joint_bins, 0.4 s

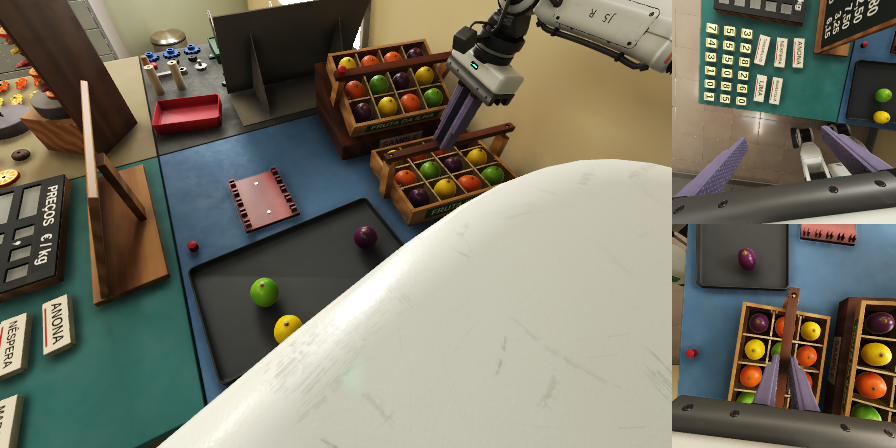R joints 107 96 -106 90 -83 85 -74, 369 -564 121, 13 14 -98, 93 -37 7, 17. L joints 129 58 -104 117 117 -98 59, 364 249 279, 0 0 -100, 0 -100 0, 128. Torso joints 352. Base. Head -42 52. Camera 126 -50 514, 46 -41 -79, -67 -74 0

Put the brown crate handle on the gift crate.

124 128 125 128 128 122 127 0 128 128 128 128 128 128 128 255 128 128 128 128 128 128
